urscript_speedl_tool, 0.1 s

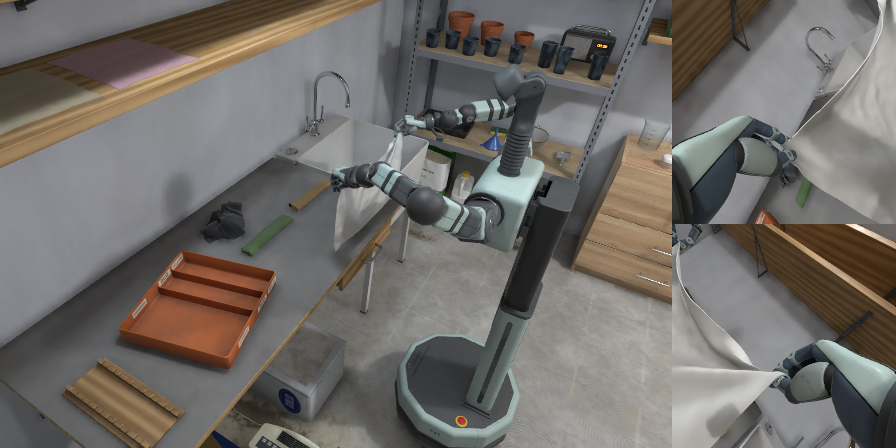R 263 854 1635, -65 76 3, -76 -65 3, 0, tips 14 39 102, 19 46 104, 5 42 105, -10 40 102. L 42 863 1277, -18 94 28, 51 33 -79, 0, tips 15 -41 102, 20 -49 106, 4 -34 102, -10 -38 102. Base. Camera 2039, 2 62 78, 100 -3 0

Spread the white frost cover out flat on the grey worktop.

speedl(in_tool([0.004, -0.009, -0.001, 0.00, 0.00, 0.00]), a=5) # right
rq_move(255) # right
set_thumb([0.000, 0.000, 0.000]) # right
set_index([0.000, 0.000, 0.000]) # right
set_middle([0.000, 0.000, 0.000]) # right
set_ring([0.000, 0.000, 0.000]) # right
speedl(in_tool([-0.001, 0.007, 0.010, 0.00, 0.00, 0.00]), a=5) # left
rq_move(255) # left
set_thumb([0.000, 0.000, 0.000]) # left
set_index([0.000, 0.000, 0.000]) # left
set_middle([0.000, 0.000, 0.000]) # left
set_ring([0.000, 0.000, 0.000]) # left
set_base([0.000, 0.000, 0.00])
